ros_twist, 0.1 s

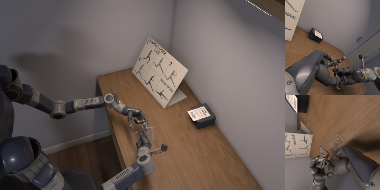R 568 -157 114, 17 98 7, 39 0 -92, 0, tips 18 34 124, 19 54 126, 6 45 63, -10 43 56, -22 42 51. L 577 -129 126, -21 -96 -20, -98 21 2, 40, tips 15 -9 125, 15 -84 125, 6 -43 74, -10 -40 66, -22 -39 59. Base. Camera 262 -690 1093, 34 58 -74, 86 -52 -1

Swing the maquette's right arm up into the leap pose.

right_twist: {linear: {x: 0.000, y: 0.000, z: 0.000}, angular: {x: 0.00, y: 0.00, z: 0.00}}
right_gripper: {position: 0.000}
right_thumb: {thumb_x: 0.000, thumb_y: 0.000, thumb_z: 0.000}
right_index: {index_x: 0.000, index_y: 0.000, index_z: 0.000}
right_middle: {middle_x: 0.000, middle_y: 0.000, middle_z: 0.000}
right_ring: {ring_x: 0.000, ring_y: 0.000, ring_z: 0.000}
right_little: {little_x: 0.000, little_y: 0.000, little_z: 0.000}
left_twist: {linear: {x: -0.047, y: 0.025, z: 0.015}, angular: {x: 0.00, y: 0.00, z: 0.00}}
left_gripper: {position: 0.040}
left_thumb: {thumb_x: 0.000, thumb_y: 0.000, thumb_z: 0.000}
left_index: {index_x: 0.000, index_y: 0.000, index_z: 0.000}
left_middle: {middle_x: 0.000, middle_y: 0.000, middle_z: 0.000}
left_ring: {ring_x: 0.000, ring_y: 0.000, ring_z: 0.000}
left_little: {little_x: 0.000, little_y: 0.000, little_z: 0.000}
cmd_vel: {linear: {x: 0.000, y: 0.000}, angular: {z: 0.00}}
